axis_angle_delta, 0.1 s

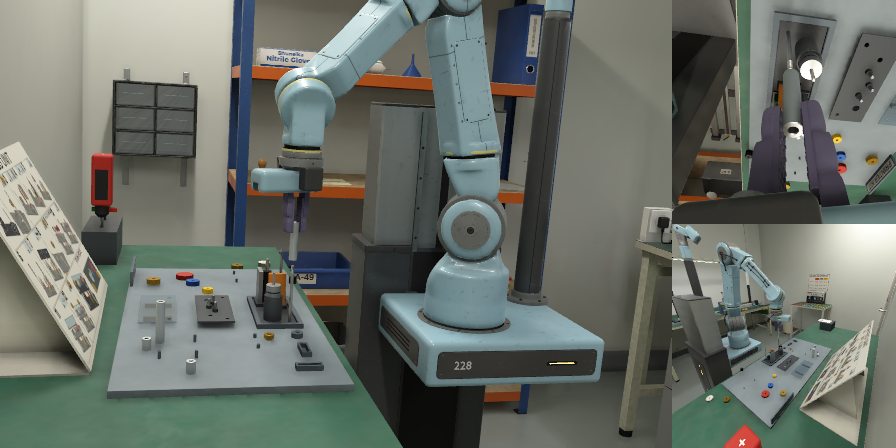R 127 -326 175, 0 0 -100, 34 -94 0, 11. Base. Camera 1244 -527 383, -96 23 -18, 22 97 6

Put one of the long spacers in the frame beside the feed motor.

position: 0.0 0.0 -0.6; rotation: 0.79 0.61 0.05 0.3; gripper: 0.6
base: 0.0 0.0 0.0
